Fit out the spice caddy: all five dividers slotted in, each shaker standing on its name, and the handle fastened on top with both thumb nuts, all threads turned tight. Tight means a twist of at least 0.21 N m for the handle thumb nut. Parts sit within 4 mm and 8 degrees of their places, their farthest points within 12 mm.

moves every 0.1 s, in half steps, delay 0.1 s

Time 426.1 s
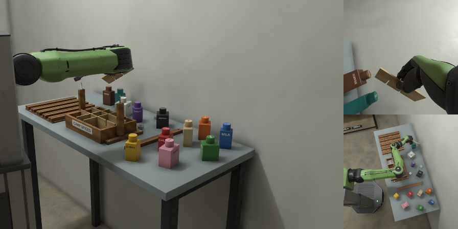C518 R437590683564558551491440580000t515539624i524553625m506553625r490542556e455557584

R571496465497540489500
R570496464495540488500
R567498460494538490500
R568500459494538490500
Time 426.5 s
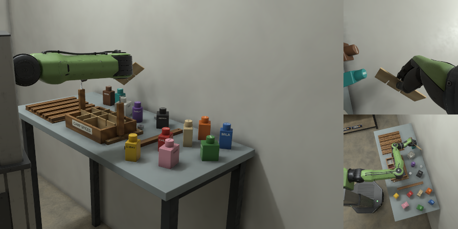C518 R451589675579554529509443581000t515539624i524553625m506553625r490542556e456562583

R569502457493538489500
R569504457493538489500
R567504453492538490500
R567506453492538490500
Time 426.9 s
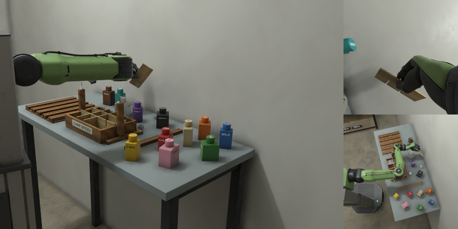C518 R466589666588548504527445579000t515539624i524553625m506553625r490542556e456564582

R568506451492538490500
R569508450492538490500
R568510447493540492500
R568510447493538492500
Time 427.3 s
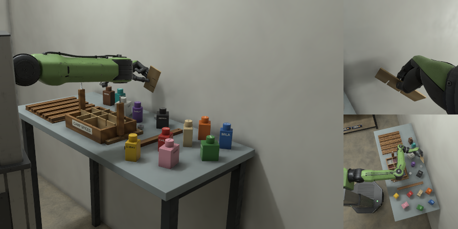C518 R480591655588542477544448573000t515539624i524553625m506553625r490542556e456566582

R569510445492538490500
R570510444492538490500
R570512439493538492500
R571512437493538492500
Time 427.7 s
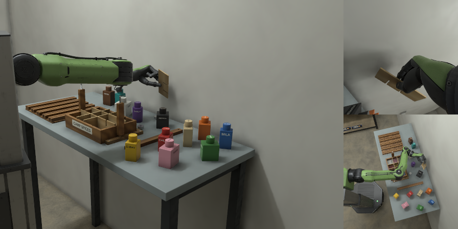C518 R494593643580535452559448561000t515539624i524553625m506553625r490542556e456568581

R573512434493538492500
R574512429493538492500
R565512432495534493500
R553512436497530494500
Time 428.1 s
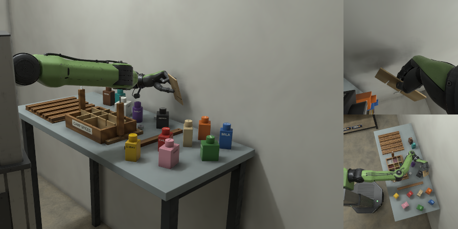C518 R508595628566528430571446546000t515539624i524553625m506553625r490542556e456571580

R539508449496522495500
R527506462498516496500
R514502480
hold
